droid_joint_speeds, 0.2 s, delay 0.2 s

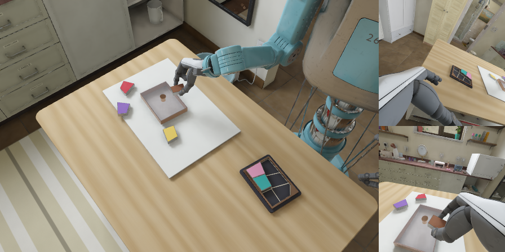R joints -2 1 24 124 -40 -98 102, 302 -506 917, 39 -31 -86, -62 -78 0, 15, tips 15 24 124, 15 65 126, 7 44 64. L joints -1 45 -31 132 47 -46 73, 308 70 939, -21 -85 -49, -93 2 36, 96, tips 15 12 123, 21 -106 124, 4 -106 125. Torso joints 373. Base. Camera 879 -169 1667, -50 -26 -82, -46 89 0

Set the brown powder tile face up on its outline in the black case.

[-0.27, 0.45, -0.61, 0.21, 0.36, -0.04, 0.16, 1.00, 0.000, 0.000, 0.000, 0.000, 0.000, 0.000, 0.000, 0.000, 0.000, 0.00, 0.01, 0.00, -0.01, 0.02, 0.01, -0.01, 0.00, 0.000, 0.000, 0.000, 0.000, 0.000, 0.000, 0.000, 0.000, 0.000, 0.000, 0.000, 0.000, 0.00]
